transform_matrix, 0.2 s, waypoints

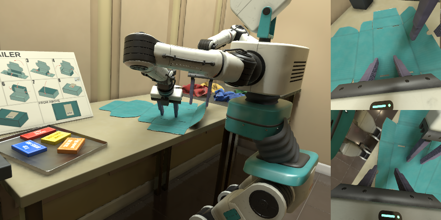R 322 4 77, 1 1 -100, 88 47 1, 64. L 414 105 20, 31 -58 -75, -88 -47 0, 55. Base. Camera -286 968 334, 62 -74 -26, -75 -66 8
right matrix: -0.474 0.880 0.012 0.322 0.880 0.474 0.008 0.004 0.001 0.014 -1.000 0.077; gripper: 0.064
left matrix: 0.350 -0.883 0.313 0.414 -0.664 -0.470 -0.582 0.105 0.661 -0.004 -0.750 0.020; gripper: 0.055
base: 0.000 0.000 0.000

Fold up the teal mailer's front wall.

right matrix: -0.471 0.882 0.010 0.309 0.882 0.471 0.004 -0.004 -0.001 0.011 -1.000 0.049; gripper: 0.061
left matrix: 0.368 -0.879 0.304 0.415 -0.677 -0.477 -0.560 0.109 0.637 0.000 -0.771 0.004; gripper: 0.056
